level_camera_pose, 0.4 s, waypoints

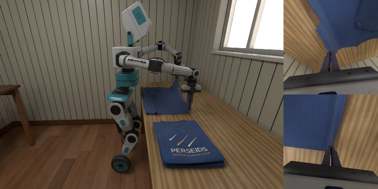R 362 455 969, 1 100 0, 100 -1 5, 5. L 374 352 1460, 12 91 40, -96 0 28, 5. Base. Camera 507, 0 35 94, 100 0 0
R590614492501600500600499505005 L593588615512591540404500528005 B500500500

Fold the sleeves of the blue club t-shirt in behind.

R589613492501600500600499505006 L587585614509588546402500520007
